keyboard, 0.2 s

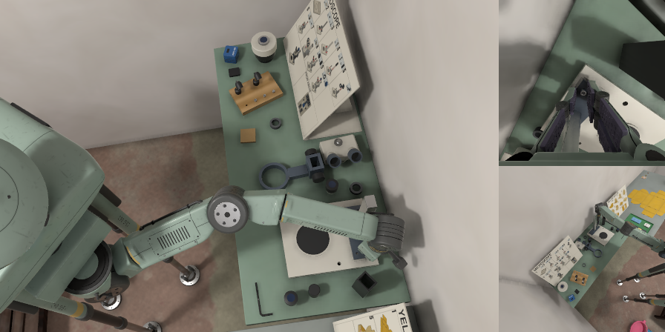R 214 1244 305, -1 100 10, -75 6 -66, 18. Base. Camera 1295, -9 90 42, 100 10 0

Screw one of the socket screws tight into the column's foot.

> x11
